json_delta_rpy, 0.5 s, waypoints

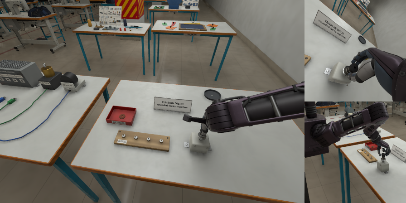R 457 -160 118, -1 0 -100, 94 -33 -1, 29, tips 12 19 104, 21 59 105, 5 61 106, -8 33 50, -19 33 45. Base. Camera 135 5 539, 74 7 -67, 9 -100 0

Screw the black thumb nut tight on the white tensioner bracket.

{"arm": {"position": {"x": -0.5, "y": -1.7, "z": 0.2}, "rotation": {"roll": 0.4, "pitch": -0.1, "yaw": 56.9}, "grip": 0.37, "thumb": {"thumb_x": -0.2, "thumb_y": -0.2, "thumb_z": 0.0}, "index": {"index_x": -0.5, "index_y": 1.0, "index_z": 0.0}, "middle": {"middle_x": 0.0, "middle_y": -0.4, "middle_z": 0.0}, "ring": {"ring_x": 0.0, "ring_y": 0.7, "ring_z": 5.2}, "little": {"little_x": 1.0, "little_y": -1.1, "little_z": 4.8}}, "base": {"forward": 0.0, "left": -0.1, "turn_left": 0.0}}
